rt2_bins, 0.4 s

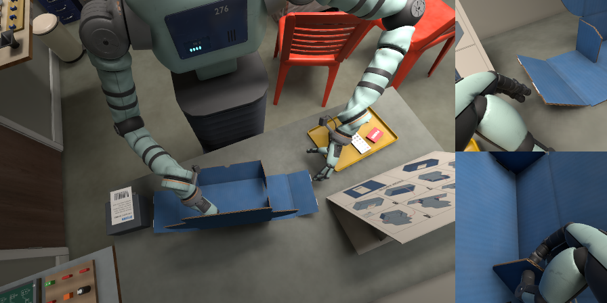R 450 -153 44, 17 -17 -97, 76 65 1, 0, tips 14 29 89, 17 42 89, 5 39 50. L 377 232 41, -12 -57 -82, -99 14 5, 81, tips 13 10 103, 18 -89 104, 3 -89 105. Base. Camera 555 -33 803, -38 -1 -93, 25 96 -11

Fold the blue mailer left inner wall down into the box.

0 128 128 128 128 128 128 255 128 128 128 128 128 128 128 128 128 129 128 128 128 128 128 0 128 128 128 128 128 128 128 128 128 128 128 128
